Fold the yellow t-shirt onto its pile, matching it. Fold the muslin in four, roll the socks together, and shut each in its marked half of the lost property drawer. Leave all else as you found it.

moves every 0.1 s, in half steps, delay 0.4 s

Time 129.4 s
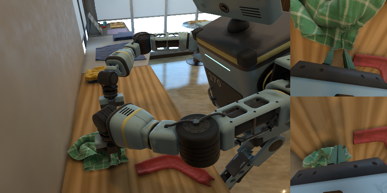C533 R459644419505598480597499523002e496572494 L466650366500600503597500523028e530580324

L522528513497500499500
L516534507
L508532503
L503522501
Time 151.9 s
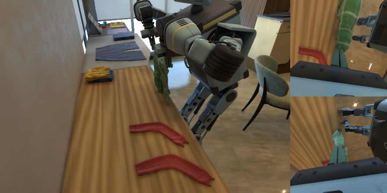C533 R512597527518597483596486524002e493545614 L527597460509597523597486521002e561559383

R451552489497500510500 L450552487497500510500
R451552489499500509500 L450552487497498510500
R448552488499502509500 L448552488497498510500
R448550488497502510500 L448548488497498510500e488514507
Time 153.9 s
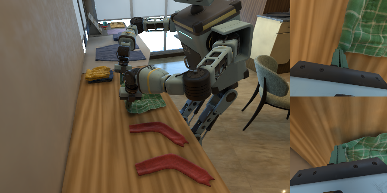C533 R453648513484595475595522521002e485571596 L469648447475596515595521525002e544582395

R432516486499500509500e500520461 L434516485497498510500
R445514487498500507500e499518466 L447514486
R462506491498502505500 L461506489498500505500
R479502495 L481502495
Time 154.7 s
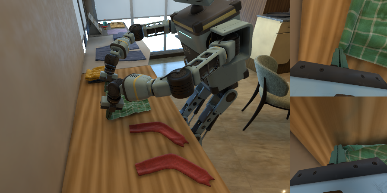C533 R428655508472592472593533518002e484579583 L443656441463592512591534525002e533587407

R501488502502500499500 L502488499
R503474501503500497500 L504474500501500497500
R508460503504500494500 L510460503500500494500
R516454507504500494500 L517454506499500492500
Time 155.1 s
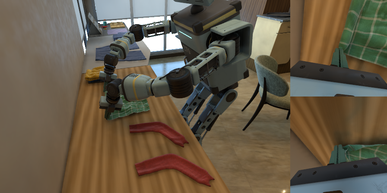C533 R428655507472592472592534518002e484579583 L443656441462592512591534525002e533587407

R523452510504500494500 L524452508499500492500
R530454512505500491500 L532454511499500492500
R539462511505500491500e501466519 L539462511499500492500
R544468513504500494500 L544468513499500492500
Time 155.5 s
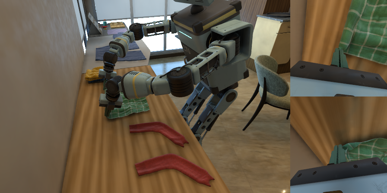C533 R429649508474593474593531519002e483575585 L445650441465593512592531524002e534583405

R548472513504500494500 L546472514500500494500
R549476515504500494500 L549476515500500494500
R551482514504500494500 L551484514500500494500
R554490517504500494500 L553490516499500492500
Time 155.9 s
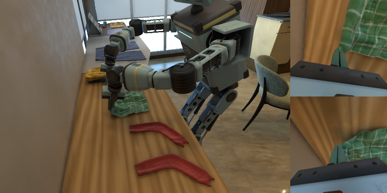C533 R435641510478595477595526520002e483570588 L451641443470595511593527524002e535579402

R556498517504498494500e504486522 L554500517499500492500
R554508517505498491500e504488516 L554508517499500492500
R553516516505500491500 L554516517501500491500
R552520516503500492500 L552520516500500489500
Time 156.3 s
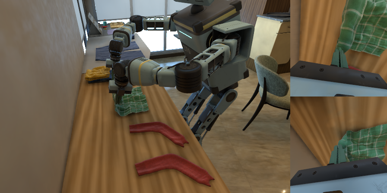C533 R447635514483596480596521520002e484565596 L463636447475596511594522524002e540576397

R550524517503500492500 L550524517498500490500
R549526515505500491500 L548526518499502492500e508502493
R549530515506500493500 L546532514499502492500
R544534515506500493500 L544534513499500492500
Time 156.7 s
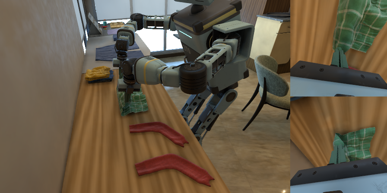C533 R459637517488598483596516521002e485564599 L475638450481598510596516524002e543577395

R542536514506500493500 L542538514499500492500
R539540513504498494500e499514498 L539540513499500492500
R536544510503498492500e499514492 L536542510499500492500
R532544509505500491500 L532546509498500490500
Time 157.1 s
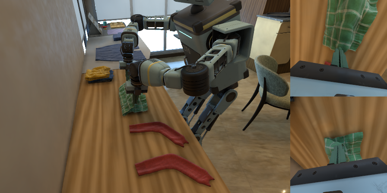C533 R470644521493599487597510522002e486567601 L485644454487599509597510523002e545578394

R524538506505500491500 L523538508501500491500
R515530505502500493500 L517530504502500493500
R507514502500500496500 L507514502500500496500
hold
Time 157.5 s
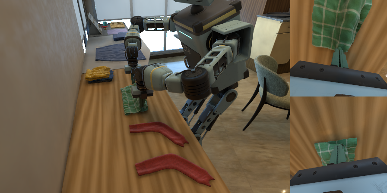C533 R478653523498599490597504523002e485570600 L494653456493599509597504524002e545583394

hold
hold
hold
R503496501500502500500 L499496498
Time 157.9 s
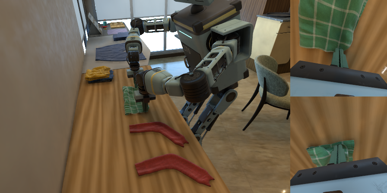C533 R481658524502600492597500523002e485573599 L496658457498600509597500524002e545585395

R506492504500504500500 L499494498
R512490504500506500500 L497494497500502500500
R517490506500510500500 L495494498
R519500505500510500500 L495500498
R519508505499508498500 L496506500
R515512505501506497500 L497508499
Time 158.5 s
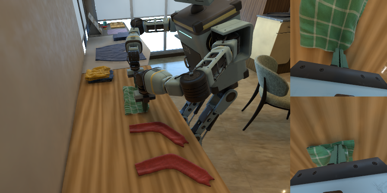C533 R482656524502600492598500521002e486572600 L496657457498600509597500523002e545584395

R508510503502506499500 L497506499
R504506500
R502502499500500500500
hold
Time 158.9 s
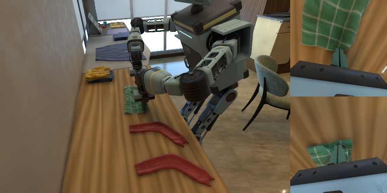C533 R486657525502600491599499514002e486573602 L495658457498600509597500523002e544584395

hold
R501502502500500500512 L499500498498500501514
hold
L500500500500500500500
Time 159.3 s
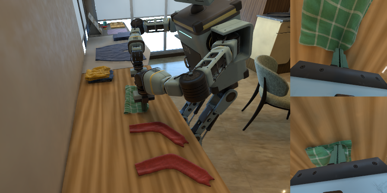C533 R486658525502600492599499513002e486573601 L495658457498600509597500523002e544585395

hold
hold
hold
hold
hold
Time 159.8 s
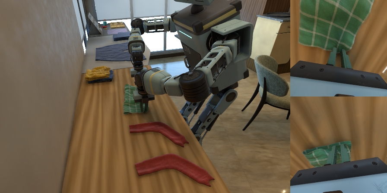C533 R486658526502600492599499513014e486573602 L495658457498600508597500523016e544585395

hold
R505496502 L502494499
R510494505 L504486499
R518492508 L506478498
R526494511 L507474497
R529496512 L507474495
R527498513 L506476493
R521500511e501494508 L504480494
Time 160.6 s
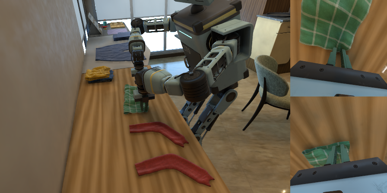C533 R489657527502600492599499513014e486573603 L496656456498600509597500523016e545583394

R516500509 L503486497
hold
R503500501
hold
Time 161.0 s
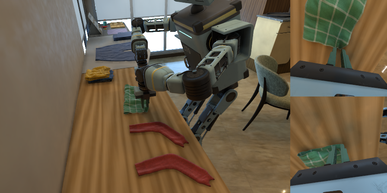C533 R494656529502600492599499513014e487573605 L497651455498600509597500523016e546581393

hold
R499488498499508498514 L503492490500506500500
R500474496499516498500 L505480481501516502500
R498460490501524497500 L507470467503524503500
R497454482501530497500 L510464455504530505500
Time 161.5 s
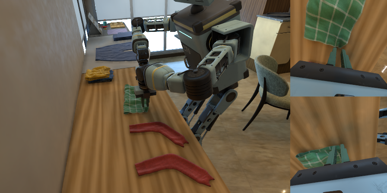C533 R495656530502600492599499513014e487572606 L497650455498600509597500523016e547581392

R496458474501532497500 L515462445504534505500
R496464469501534497500 L518462441503536503500e552472469
R493472466502534499500 L516470447501534502500
R492482464500534500500 L512476454499534503500
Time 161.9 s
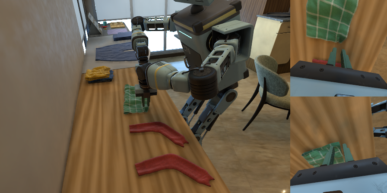C533 R495650528502600491600498499028e487570606 L498645450497599510600502509016e550579390

R491490456500534500500e490494459 L514480454497534503500
R488488449501534502500e490492446 L515478451497534503500
R487488439501534504500e491494439 L516480448497534503500
R484488431501534504500e493498434 L517480446497536503500
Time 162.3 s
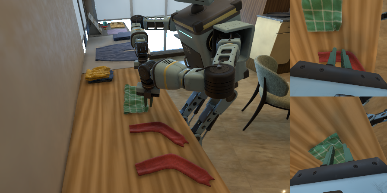C533 R494642520501600491595497470028e485567599 L502637437498599513598505480016e563573382

R484490427501534502500e496500429 L517480446494536502500
R484494427501536502500e499500427 L517484450494534502500
R485494429499534503500 L515484456497534503500
R486494432499534503500 L514486460497534503500
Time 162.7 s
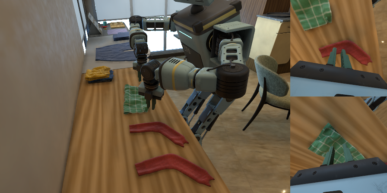C533 R492640509497600492586498449028e484566590 L505633427498599512591507458016e569571380

R488500436499534503500 L514490464496534501500
R487502434499534503500 L513490467494534500500
R488506436499534503500 L512492471494534500500
R490508435499534503500e519506433 L512492471494534500500
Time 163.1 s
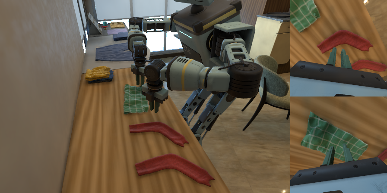C533 R488639494494600494570499429028e483566574 L509629417498600510576508436016e577569377

R492512435497534503500e521508434 L511492474494534500500
R492516436497536503500e525514437 L510494477496534500500
R492522441497536503500 L510496481496534500500
R491522445497532503500 L509496486494532500500
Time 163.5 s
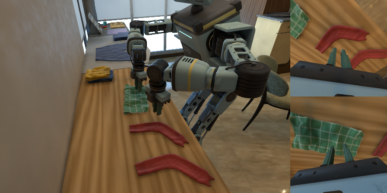C533 R486640478491600495546500411028e487568556 L512627409499600505554505416016e583569376

R496520457499526503500 L508498493494526500500
R496514469499518503500 L505500496496518500500
R498508484499510503500 L502500499
R498504494
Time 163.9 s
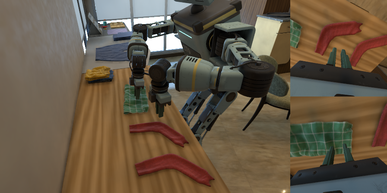C533 R484644464488599496521499402028e493573542 L514626405500600502531501405016e585568376

L499500503500500500500
L500500500
L500500500
hold
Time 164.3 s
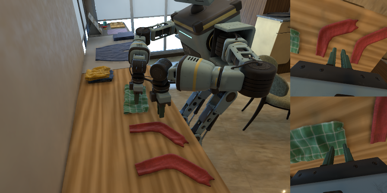C533 R483646460487599497512499401028e496575537 L515626404500600500524500403016e586568376

R500498500
hold
hold
hold
R499508498499500498500
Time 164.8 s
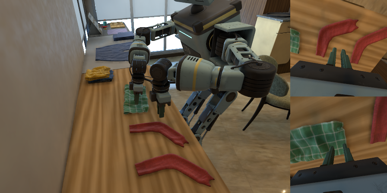C533 R483646460487599497512499401028e496575537 L515626405500600500524500403016e586568376

R499516496500502496500
R497526493500504496500
R497534493500504494500
R500538494502502493500
R500538496502502493500
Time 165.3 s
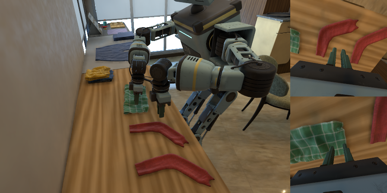C533 R483647460487599497512498401028e496575537 L515626405500600500524500403016e586568376

R499530498502502495500
R500522500500500496500
R501512502
hold
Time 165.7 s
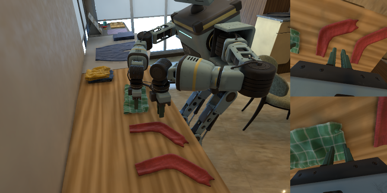C533 R483655458493600498509499400028e500582533 L515626405500600500524500403016e586568376

hold
hold
R499500498
R499504498
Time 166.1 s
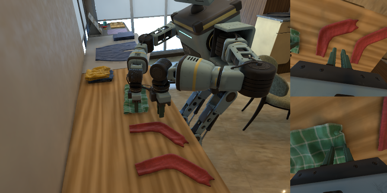C533 R483658459495600498509499400028e500584533 L515626405500600500524500403016e586568376

R500506500
R500508500
R500508500
R500508500
R500508500
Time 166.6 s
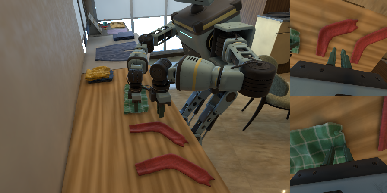C533 R483659458495600498509499400028e501585533 L515626405500600500524500403016e586568376

hold
hold
R500506500
hold
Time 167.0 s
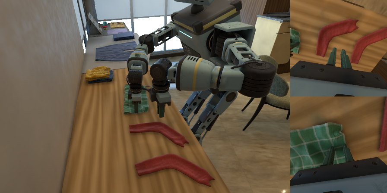C533 R483660458495600498509499400028e501585532 L515626405500600500524500403016e586568376

hold
R500506500500502500493
hold
R500506500500500500493
R501508502500500500493
R501506502500500500493
R501506502500500500495
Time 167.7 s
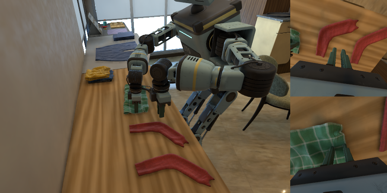C533 R483660458495600498509499400021e501585532 L515626405500600500524500403016e586568376

R500508500502500499497
R500506500502500499497
R501506502500500500497
hold
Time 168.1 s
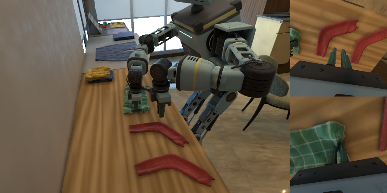C533 R483660458495600498509499400011e501585532 L515626405500600500524500403016e586568376

R501508502
hold
R501506502502500499504
hold
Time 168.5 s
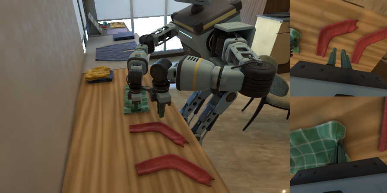C533 R483660458495600498509499400002e501585532 L515626405500600500524500403016e586568376

R501508502
hold
hold
hold
R501506502
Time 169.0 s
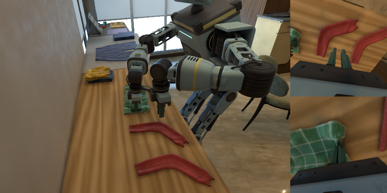C533 R483660458495600499509499400002e501585532 L515626405500600500524500403016e586568376

hold
hold
R501508502
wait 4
R500494504497500499500
R501486508496498500500
R499476513493498498500
R501468519490500497500
R499464524488500498500
R498466529488500496500
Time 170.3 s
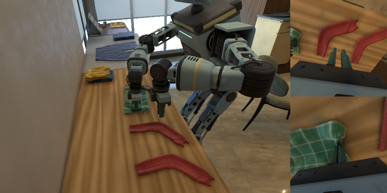C533 R483659459495600498509498400002e501585533 L515626405500600500524500403016e586568376

R496468529488500496500
R498470529490500495500
R499478524492500497500
R498484518495500498500e488486529
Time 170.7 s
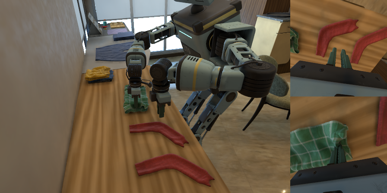C533 R483652463496599490510490401002e492581546 L515626405500600500524500403016e586568376

R499492509
hold
hold
R500500500
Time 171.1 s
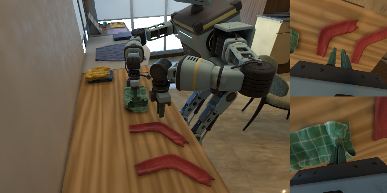C533 R482647469499599483509483402002e489579554 L515626405500600500524500403016e586568376

R502500499
R502504493501500502500
R501510487503500503500
R502518478507500502500
R502522471512500502500
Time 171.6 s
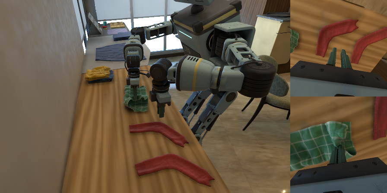C533 R482645470499598482509482402002e488578555 L515626405500600500524500403016e586568376

R502524471512500504500
R501526474512500504500
R501530480512500504500
R502534484510500503500
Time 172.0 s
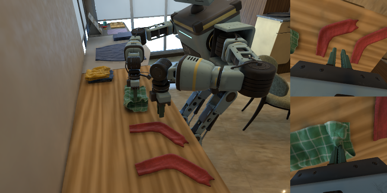C533 R482648466498599486509486401002e491579548 L515626405500600500524500403016e586568376

R500528489505500502500
R500522496505500502500
R499512498
hold
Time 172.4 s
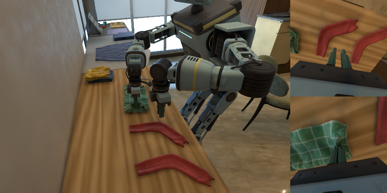C533 R483654461496600496510496401002e497583537 L515626405500600500524500403016e586568376

hold
hold
R500500500500500500510
R500500500500500500508
